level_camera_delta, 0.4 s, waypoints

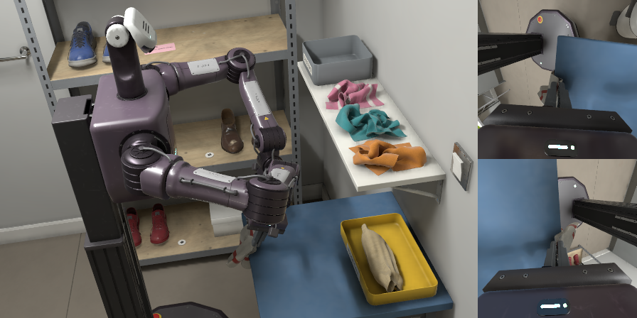R -53 1167 1240, -38 92 10, -92 -37 -11, 2. L -67 1167 1344, -35 92 -18, 92 37 11, 4. Base. Camera 1207, -5 57 82, 100 9 0

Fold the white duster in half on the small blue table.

R552510505500500500498 L552510507501500498502 B500499500
